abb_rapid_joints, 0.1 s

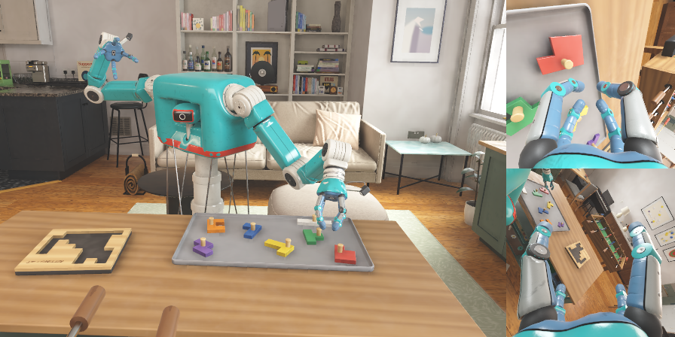R joints 51 70 16 137 116 -64 101, 311 -158 516, 33 90 -30, 94 -32 9, 126, tips 0 -73 123, 72 0 123, 0 72 123, -72 0 123. L joints -14 32 71 102 -133 91 23, 197 760 96, 50 29 -82, 14 90 41, 29, tips 0 21 123, 21 0 123, 0 -21 123, -21 0 123. Torso joints 413. Base. Camera 1056 1313 533, -69 -68 -27, -70 71 2
T_ROB_R: MoveAbsJ [50.7,70.3,15.7,137.4,116.3,-63.9,101.3], vmax, fine, tool0;
T_ROB_R: g_MoveTo 126.1;
T_ROB_R: Set_thumb [0.0,-72.6,123.2];
T_ROB_R: Set_index [72.4,0.0,123.3];
T_ROB_R: Set_middle [0.0,72.4,123.3];
T_ROB_R: Set_ring [-72.4,0.0,123.3];
T_ROB_L: MoveAbsJ [-14.4,31.8,70.9,102.1,-132.9,91.0,22.5], vmax, fine, tool0;
T_ROB_L: g_MoveTo 29.1;
T_ROB_L: Set_thumb [0.0,21.1,123.0];
T_ROB_L: Set_index [21.1,0.0,123.3];
T_ROB_L: Set_middle [0.0,-21.4,123.3];
T_ROB_L: Set_ring [-21.0,0.0,123.4];
Set_torso [413.3];
Set_base [0.0,0.0,0.0];

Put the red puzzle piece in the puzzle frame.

T_ROB_R: MoveAbsJ [50.6,70.4,15.9,137.4,116.3,-64.0,101.2], vmax, fine, tool0;
T_ROB_L: MoveAbsJ [-17.0,46.7,60.5,85.6,-131.6,98.9,39.0], vmax, fine, tool0;
T_ROB_L: g_MoveTo 29.0;
T_ROB_L: Set_thumb [0.0,21.3,123.8];
T_ROB_L: Set_index [21.0,0.0,123.6];
T_ROB_L: Set_middle [0.0,-20.8,123.6];
T_ROB_L: Set_ring [-20.8,0.0,123.6];
Set_base [0.1,0.0,0.0];
